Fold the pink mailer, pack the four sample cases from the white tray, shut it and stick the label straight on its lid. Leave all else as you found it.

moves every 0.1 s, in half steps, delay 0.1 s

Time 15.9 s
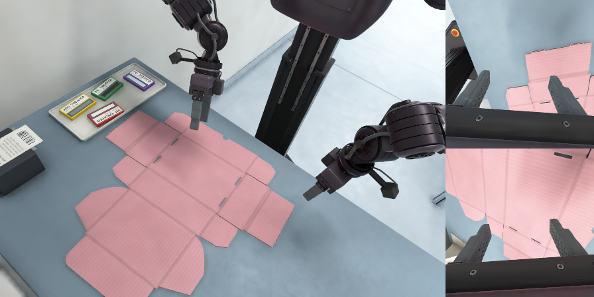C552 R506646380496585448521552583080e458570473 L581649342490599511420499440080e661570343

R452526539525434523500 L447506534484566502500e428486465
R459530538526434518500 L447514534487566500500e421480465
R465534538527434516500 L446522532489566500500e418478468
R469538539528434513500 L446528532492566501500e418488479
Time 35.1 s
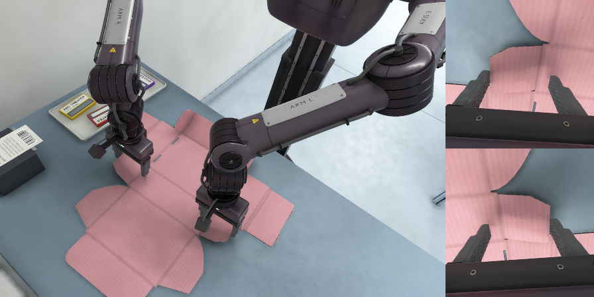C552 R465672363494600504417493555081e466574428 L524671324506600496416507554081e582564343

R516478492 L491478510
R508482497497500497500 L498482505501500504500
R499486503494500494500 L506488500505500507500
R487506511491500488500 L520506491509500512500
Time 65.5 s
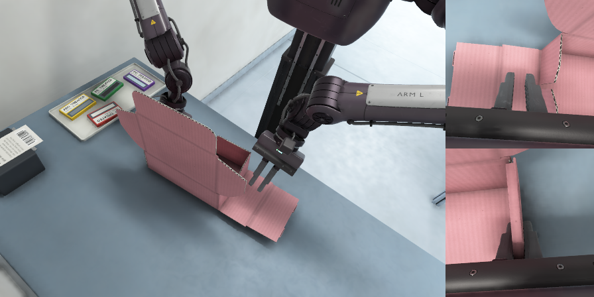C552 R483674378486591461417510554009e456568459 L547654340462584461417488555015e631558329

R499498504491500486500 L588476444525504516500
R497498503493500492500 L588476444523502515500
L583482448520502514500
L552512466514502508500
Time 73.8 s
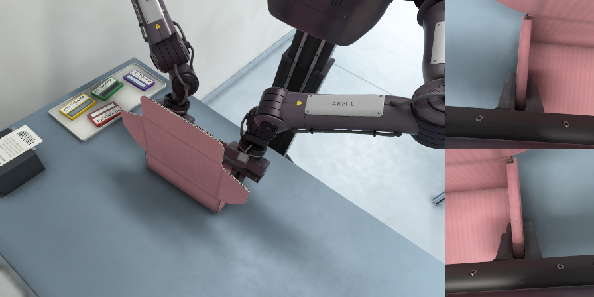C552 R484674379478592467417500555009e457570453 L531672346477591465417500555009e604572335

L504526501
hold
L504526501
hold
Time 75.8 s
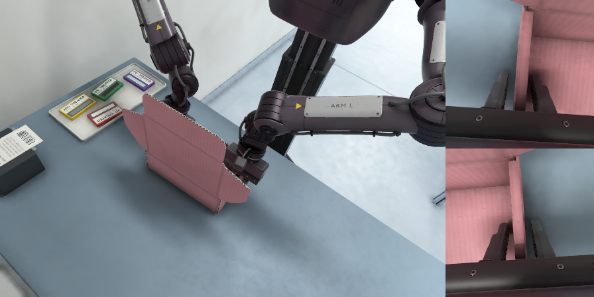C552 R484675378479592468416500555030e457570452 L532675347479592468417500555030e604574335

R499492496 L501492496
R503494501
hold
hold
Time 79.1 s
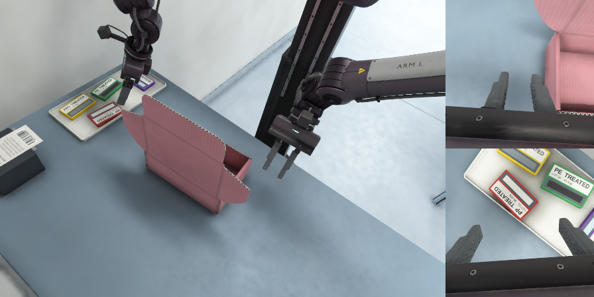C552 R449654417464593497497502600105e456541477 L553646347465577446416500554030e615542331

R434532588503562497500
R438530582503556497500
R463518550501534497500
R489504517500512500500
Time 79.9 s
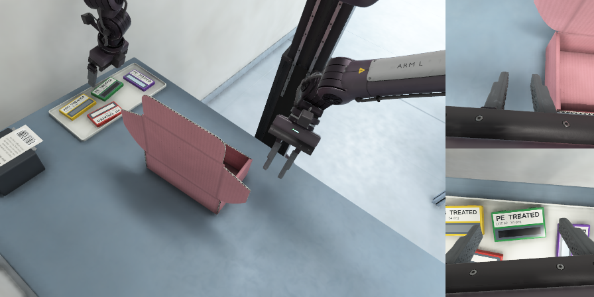C552 R432662438470594516548500588105e457542480 L554646347465577446416500554030e615542331

R504498501
hold
hold
hold
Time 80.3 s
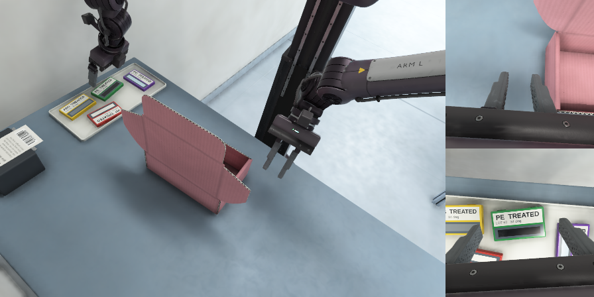C552 R433662438470594516548500588105e457542480 L553646347465577446416500554030e615542331

R504516499500498500500
R503536497
R501540497
R502536499e501520472
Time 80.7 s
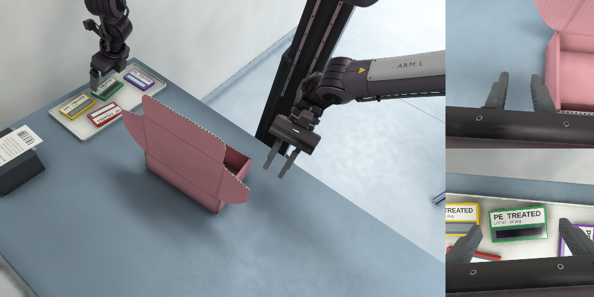C552 R433667438470594516547500588105e457545478 L554646347465577446416500554030e615542331

R503530501e499514475
R502522499
R503518501
R503514501
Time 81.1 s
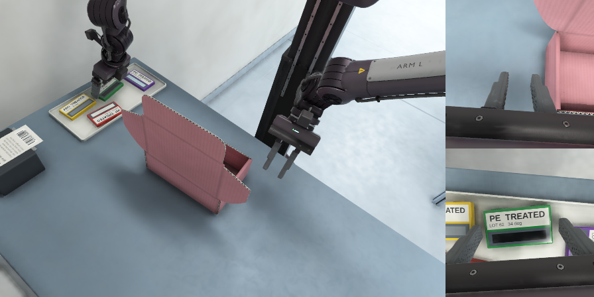C552 R433674438470594516547500588105e457548473 L553646347465577446416500554030e615542331

hold
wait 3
R503498501500500500460
R503498501500500500460
R503498501500500500460
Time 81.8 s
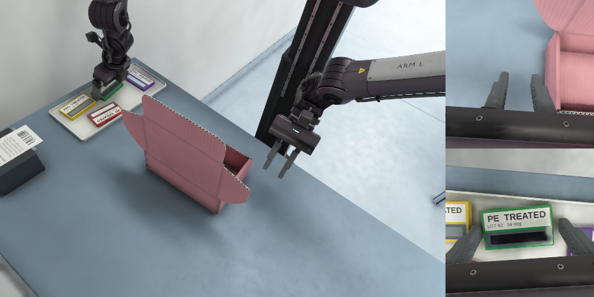C552 R433676438470594516547500588105e458549472 L554646347465577446416500554030e615542331

hold
R503498501501500502460
R503498501501500502490
R502498499500500500490
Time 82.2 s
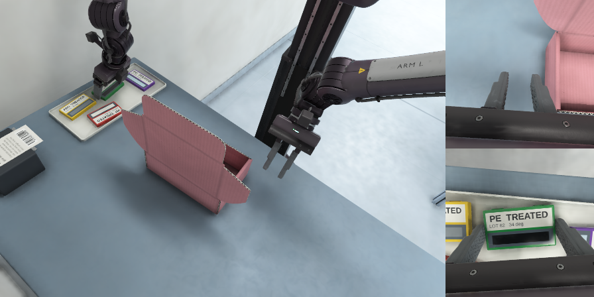C552 R433676438470594516547500588094e458549472 L553646347465577446416500554030e615542331

R502498499500500500490
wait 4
R503496501
R503486501
R504470499500498500500
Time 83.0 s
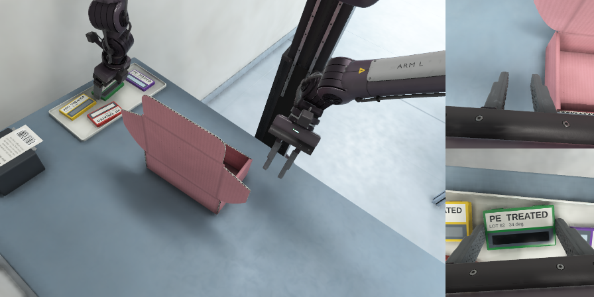C552 R433676438470594516547500588094e458549472 L553646347465577446416500554030e615542331

R512436493500490500500
R525408482500478500500
R551416464500456500500
R574440445500438500500
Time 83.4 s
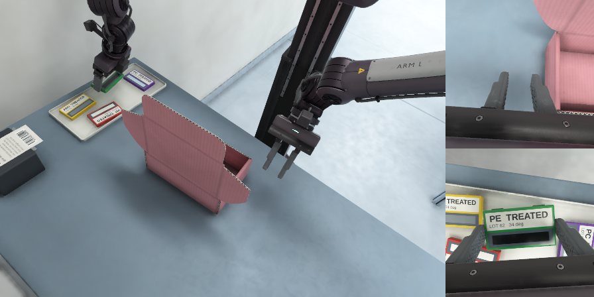C552 R435663436469594513539500592094e457542479 L553646347465577446416500554030e615542331

R583454436500430500500
R584460433500426500500
R586464432500426500500
R591468429500428500500e494498477
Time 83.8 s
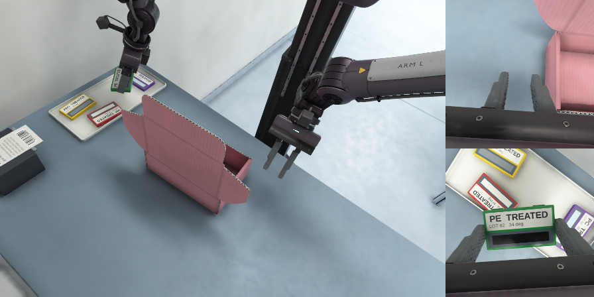C552 R452652422466594496488500599094e457539483 L554646347465577446416500554030e615542331

R593474423498434501500
R594480419500442500500
R591488416500452500500
R587494413500460500500
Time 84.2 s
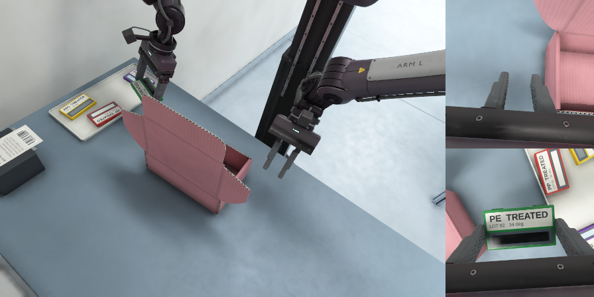C552 R472646405472594480441500581094e456540475 L554646347465577446416500554030e615542331

R584504410500470500500e505532392
R580512409500478500500e515532384
R578516410500484500500e527534386
R578518410499488498500
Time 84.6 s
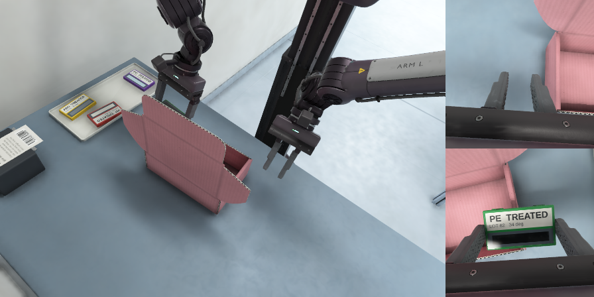C552 R490647385478594474423500564094e457547452 L554646347465577446416500554030e615542331

R576518411498488501500
R570516417498490501500
R544508450
R516502486500498500500
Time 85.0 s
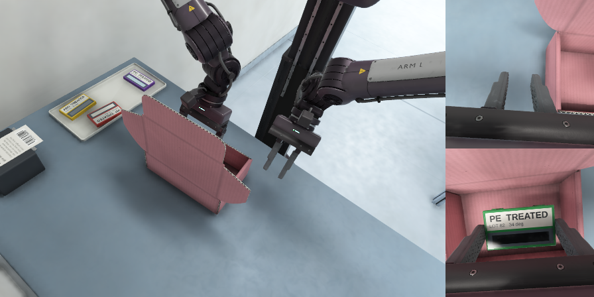C552 R507651365480594472417500556094e467555431 L554646347465577446416500554030e615542331

hold
R498498505
hold
hold
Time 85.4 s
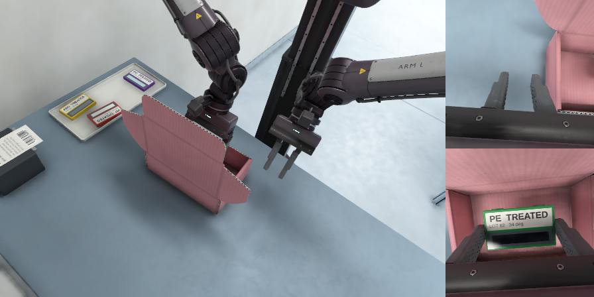C552 R509652363481594472417500556094e469556428 L554646347465577446416500554030e615542331

R499500503
hold
R499498503
hold
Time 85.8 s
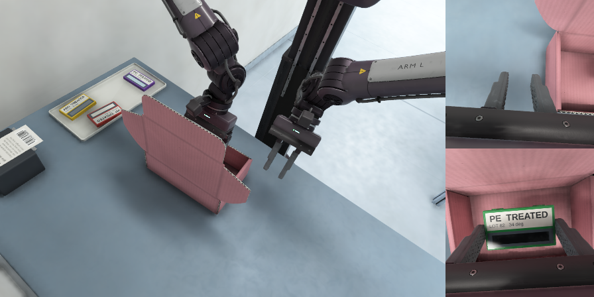C552 R508652363481594472417500556094e469556429 L554646347465577446416500554030e615542331

hold
hold
R501526502
R501552502
R501560502
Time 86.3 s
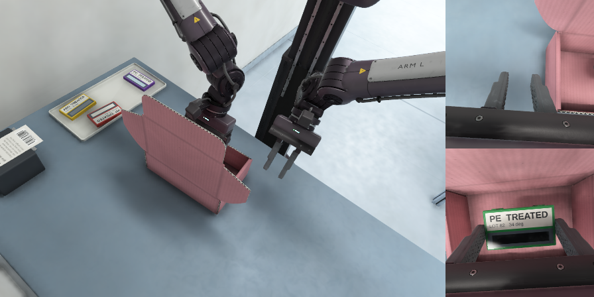C552 R508656364481594472417499556094e469557429 L554646347465577446416500554030e615542331

R501558502
R501558502
R503556503
R501542502
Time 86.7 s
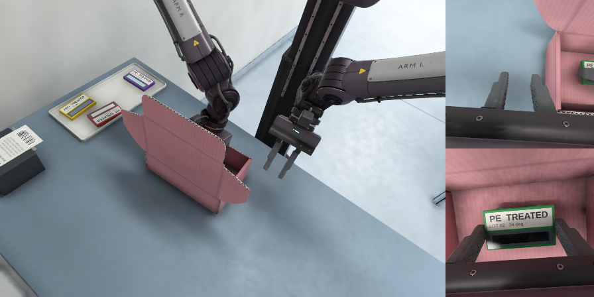C552 R508670363481594472417500556094e473562428 L554646347465577446416500554030e615542331

R501526502
R501514502
R501508504
R501504502
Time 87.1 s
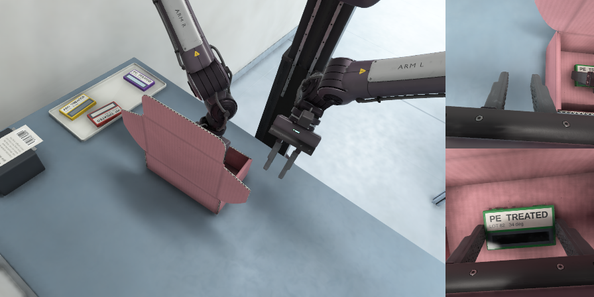C552 R508676363481594472417500556094e475565427 L554646347465577446416500554030e615542331

hold
R501498502
hold
R501498502500500500515
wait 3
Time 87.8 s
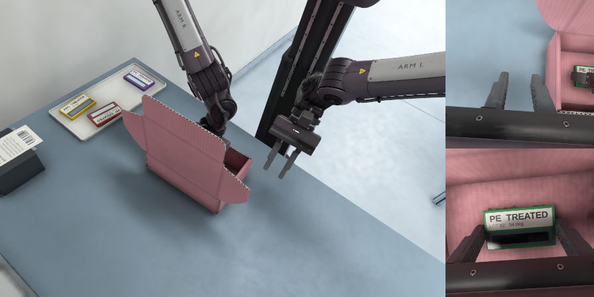C552 R508676363481594472417500556094e476565427 L554646347465577446416500554030e615542331

hold
hold
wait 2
R501490502
R501448502e483476500
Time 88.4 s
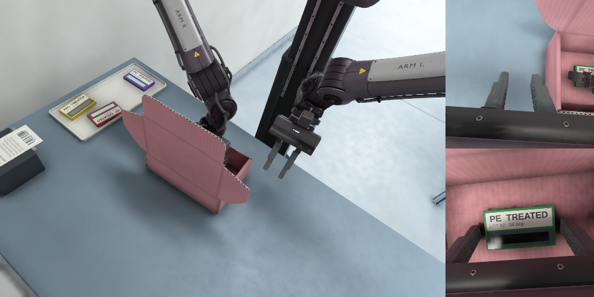C552 R508676363481594472417500556109e476565427 L554646347465577446416500554030e615542331

R498404505500496500500e465454509
R485388516500482500500
R469398531500464500500
R453428545500446500500
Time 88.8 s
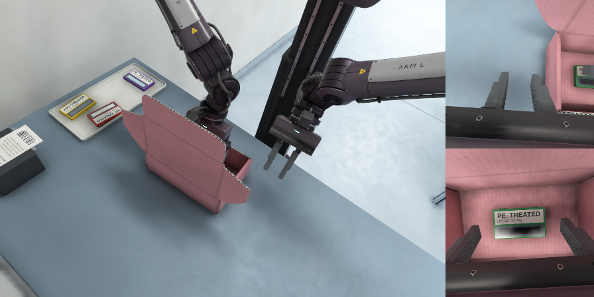C552 R507659365483594470414500551109e468556430 L554646347465577446416500554030e615542331

R442460557500432500500
R440474562500426500500
R438480563500426500500
R430484564500428500500
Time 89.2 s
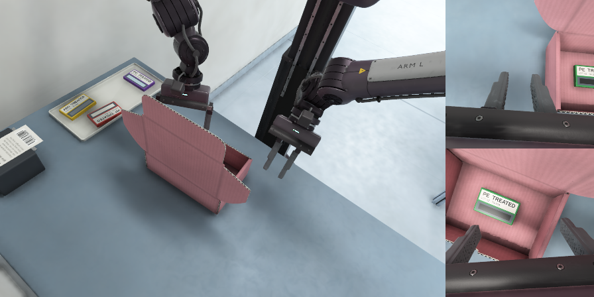C552 R495648376498594466400500505109e456541451 L554646347465577446416500554030e615542331

R424490566500430500500
R416502567500436500500
R409512565500444500500
R405524560500456500500
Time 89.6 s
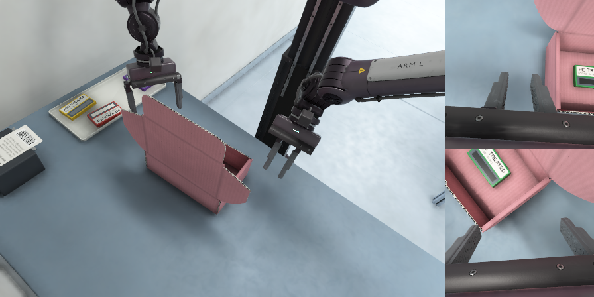C552 R477646390516594469411500454109e454534469 L554646347465577446416500554030e615542331

R402532553500468500500
R403540548503478501500
R403544544501484502500
R405546543500488500500
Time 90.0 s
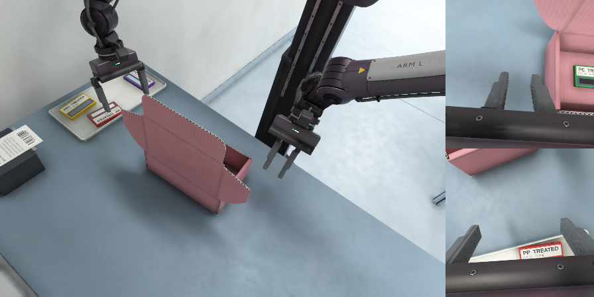C552 R455653402523594475427500432109e454534472 L553646347465577446416500554030e615542331

R413542540500490500500
R448524525501494502500
R484506508
hold
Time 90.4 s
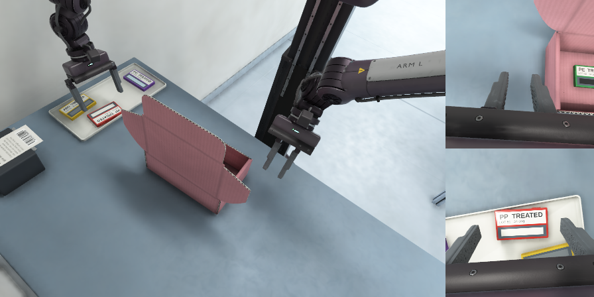C552 R437662410526594477432500426109e455539465 L553646347465577446416500554030e615542331

hold
hold
hold
hold
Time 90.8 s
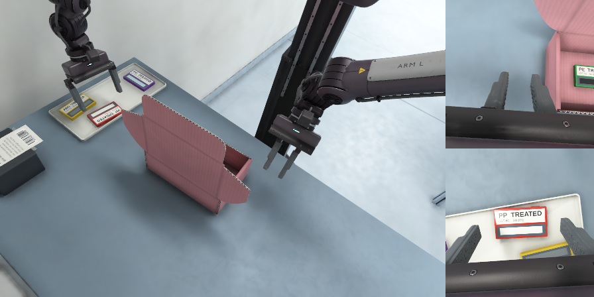C552 R437662410525594477432500427109e455539465 L554646347465577446416500554030e615542331

R504498501
R506498500
hold
hold
hold
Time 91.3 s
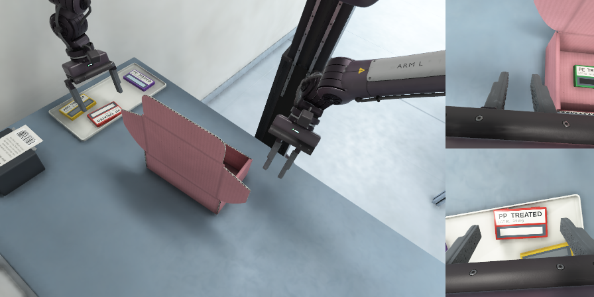C552 R437662410525594477432500427109e455539465 L554646347465577446416500554030e615542331

R503516501500502500500
R504536501500506500500
R504540499
R502536499
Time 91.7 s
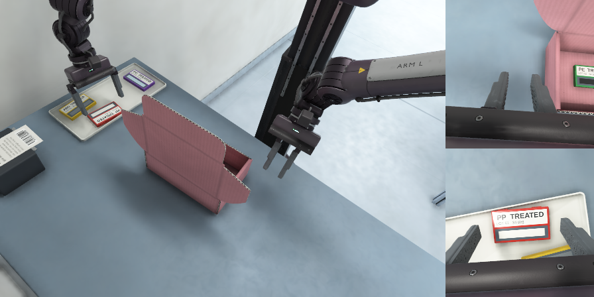C552 R437668410525594476430500428109e455542464 L553646347465577446416500554030e615542331

R503530501
R504524501
R503516501
R503512501
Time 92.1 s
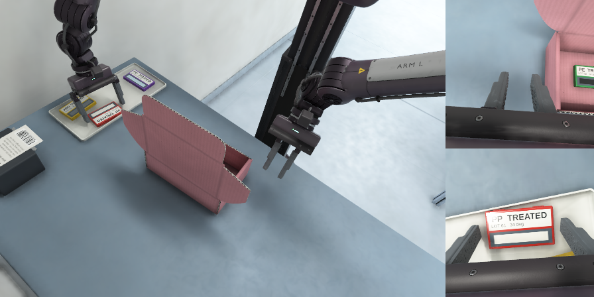C552 R437674409525594476430500428109e457547460 L553646347465577446416500554030e615542331

R503506501
hold
R503498501
hold
R503498501500500500460
R503498501500500500460
R503498501500500500460
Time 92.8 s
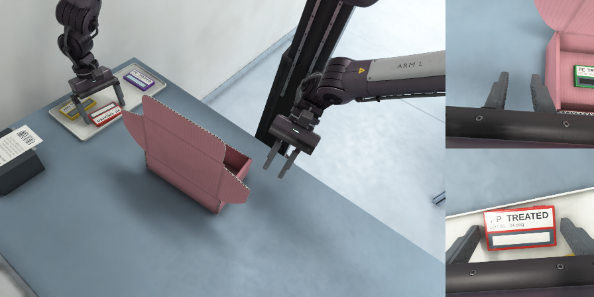C552 R437676410525594476430500428109e457549459 L554646347465577446416500554030e615542331

hold
hold
R503496501500500500460
R503496501500500500490
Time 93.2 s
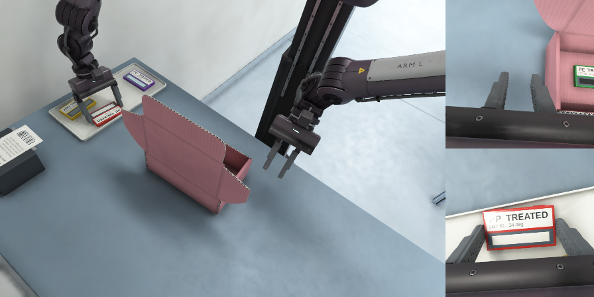C552 R437676410525594476430500428094e457549459 L553646347465577446416500554030e615542331

R502498499500500500490
R504498499500500500490
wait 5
R503496501
R503486501
R504468501
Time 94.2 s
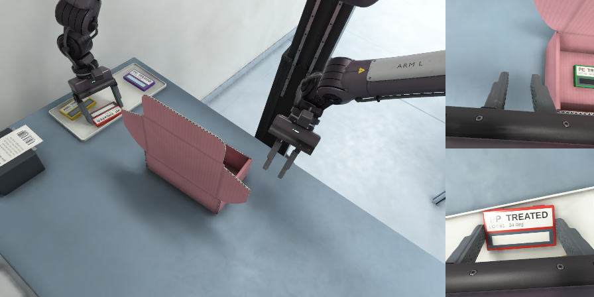C552 R437676410525594476430501428094e457549459 L553646347465577446416500554030e615542331

R516432496499502503500
R532404488500504500500
R564412477500508500500
R591432465500510500500
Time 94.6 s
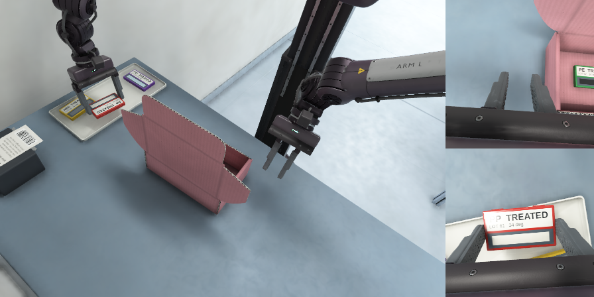C552 R440663408524594476429500430094e455539467 L553646347465577446416500554030e615542331

R604446458500512500500
R606454453499518498500
R607462448501526497500
R605470445500534500500
